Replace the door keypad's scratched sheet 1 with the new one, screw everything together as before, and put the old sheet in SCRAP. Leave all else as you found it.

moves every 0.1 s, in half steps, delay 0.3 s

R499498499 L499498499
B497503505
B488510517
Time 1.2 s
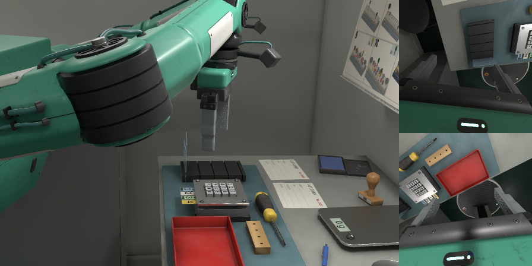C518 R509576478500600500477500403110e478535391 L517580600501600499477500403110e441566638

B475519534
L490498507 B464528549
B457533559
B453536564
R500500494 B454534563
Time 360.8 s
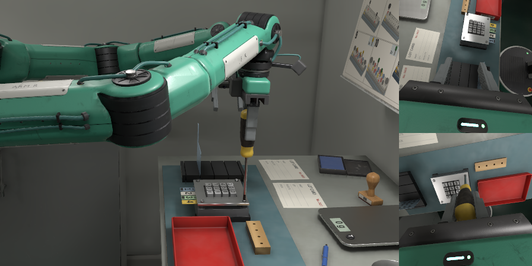C518 R528588520498600500500500400029e477555446 L521592584507571430400500490052e432578651

R499502499500538500500e499498501
R499502499500568500500
R499502499500554500500
R497502497500524500500
hold
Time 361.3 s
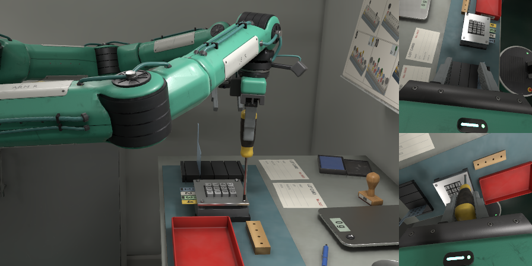C518 R528588520498600500488500401029e477554446 L521592585507571430400500490052e432578651

hold
R500502497500496500500 L497498497500500500503
R500500497501490501500
R500490497500490500500 L499498499
R499478499500494500500
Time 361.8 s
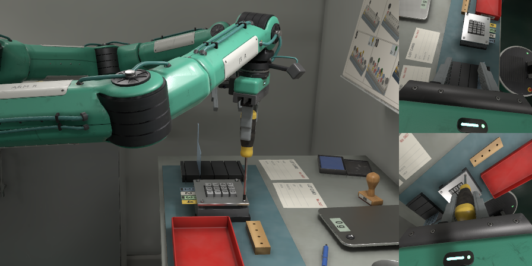C518 R528588520498600501466500406029e477554446 L521592584507571430400500490053e432578651

R499468499501492499500
R497466500504484498500 L498494496
R502464507516476498500 L502488483
R505464515528470499500 L509480464
R508476524540474499500e501518482 L516466440
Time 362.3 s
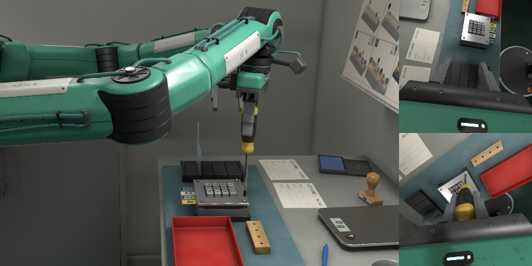C518 R528584520498600501474501403029e476552446 L521592585507571430400500490055e432578651

R508486530548480499500e501536473 L521456423
R509492531552484497500e502546472 L523450412
R509492531554484499500 L526448409
R508492530550484500500 L525448407
R505492527544486500500 L523454409e549470434
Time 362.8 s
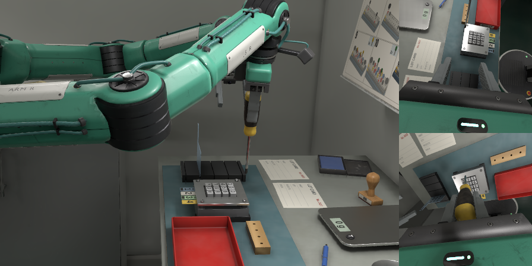C518 R530578526496595531496531405029e476558440 L525584572507571430400500491055e441574642

R503492520534490499500 L518480418e540476444
R500494511523494499500 L512508426e527498454
R499496504511498500500 L507530440
L505538452
L502538463
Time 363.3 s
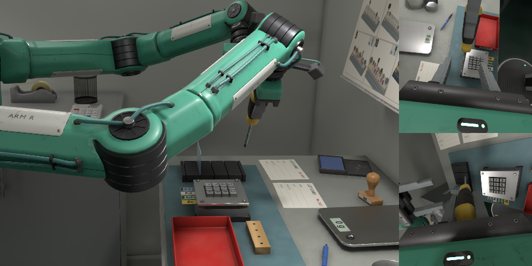C518 R533577533491578562506563423029e476568437 L531575550506571430400500491055e450568630

L499528472
L497514483501500499500
hold
hold
hold
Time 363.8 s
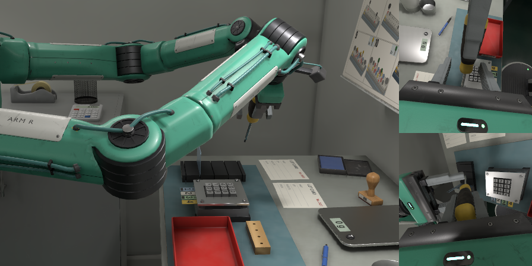C518 R533577534491574566507567426029e476570436 L533584538507571430400500491055e454572624

hold
hold
R497498500
R497498503 L499498501
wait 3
L496498499500500500460
